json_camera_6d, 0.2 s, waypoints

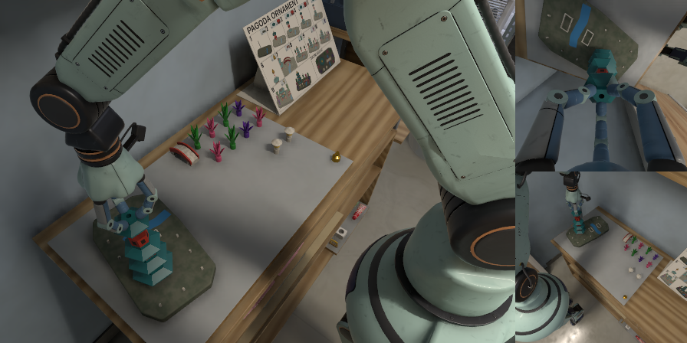R -227 75 611, -2 68 74, 69 54 -48, 20, tips 0 -17 147, 16 9 146, -16 10 147. Base. Camera 1516, 0 -66 -75
{"arm": {"position": [-0.227, 0.075, 0.611], "rotation": [0.722, -0.500, 0.479, 0.692, 0.542, -0.477], "gripper": 0.020, "thumb": [0.000, -0.017, 0.147], "index": [0.016, 0.009, 0.146], "middle": [-0.016, 0.010, 0.147]}, "base": [0.000, 0.000, 0.000]}

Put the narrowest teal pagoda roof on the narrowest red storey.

{"arm": {"position": [-0.227, 0.080, 0.617], "rotation": [0.722, -0.500, 0.479, 0.692, 0.543, -0.477], "gripper": 0.005, "thumb": [0.000, -0.009, 0.143], "index": [0.008, 0.004, 0.142], "middle": [-0.007, 0.003, 0.142]}, "base": [0.000, 0.000, 0.000]}
